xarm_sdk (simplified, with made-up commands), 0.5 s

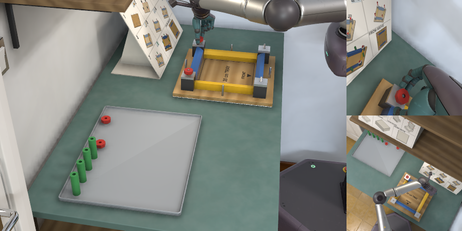R 612 -102 894, 0 2 -100, -3 -100 -2, 39, tips 15 20 124, 24 74 125, 6 74 125, -10 41 62, -22 39 56. Base. Camera 414 1660 1755, 14 -81 -57, -99 -17 0
arm.set_servo_cartesian([611.6, -102.0, 894.3, -178.8, 0.2, -1.7])
arm.set_gripper_position(344)
arm.move_thumb(15.1, 20.5, 124.0)
arm.move_index(24.2, 74.3, 125.4)
arm.move_middle(6.4, 74.3, 124.9)
arm.move_ring(-10.0, 40.5, 61.9)
arm.move_little(-21.6, 38.8, 55.6)
base.move(0.0, 0.0, 0.0)

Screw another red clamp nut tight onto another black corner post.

arm.set_servo_cartesian([609.5, -104.3, 894.1, -179.7, -0.2, 49.8])
arm.set_gripper_position(334)
arm.move_thumb(14.9, 20.4, 124.0)
arm.move_index(24.2, 73.8, 125.4)
arm.move_middle(6.4, 73.0, 125.4)
arm.move_ring(-10.0, 40.2, 65.4)
arm.move_little(-21.2, 39.0, 58.9)
